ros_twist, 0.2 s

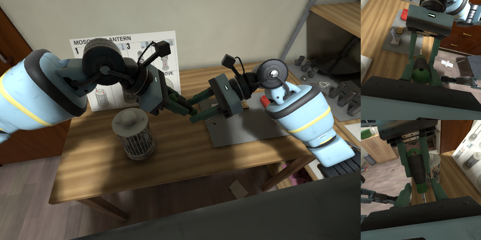R 461 -110 993, 2 89 -45, 100 -2 -1, 51. L 463 -81 1018, -2 -71 -71, -100 3 0, 33. Base. Head -12 52. Camera 172 -16 1338, 60 -13 -79, -21 -98 0

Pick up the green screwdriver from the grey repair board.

right_twist: {linear: {x: 0.000, y: 0.000, z: 0.000}, angular: {x: 0.00, y: 0.00, z: 0.00}}
right_gripper: {position: 0.051}
left_twist: {linear: {x: 0.000, y: 0.000, z: 0.000}, angular: {x: 0.00, y: 0.00, z: 0.00}}
left_gripper: {position: 0.000}
cmd_vel: {linear: {x: 0.000, y: 0.000}, angular: {z: 0.00}}
head: {pan: 0.00, tilt: 0.00}
